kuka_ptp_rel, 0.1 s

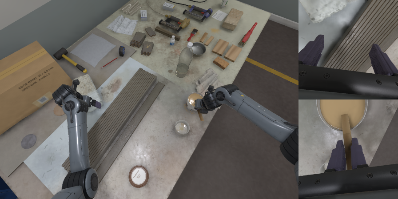R joints 57 40 -83 70 -55 -25 -61, 562 -299 139, 23 -3 -97, -14 -99 0, 17. L joints 19 -3 14 85 32 -94 131, 548 326 207, 19 -13 -97, -8 -99 12, 94. Torso joints 638. Base. Head 0 64. Camera 222 0 950, 44 0 -90, 0 -100 0

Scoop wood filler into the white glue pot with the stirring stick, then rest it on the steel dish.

R: PTP_REL {A1 0.14, A2 -1.61, A3 -0.28, A4 -3.37, A5 0.83, A6 1.05, A7 -1.53}
R: GRIP(0.0)
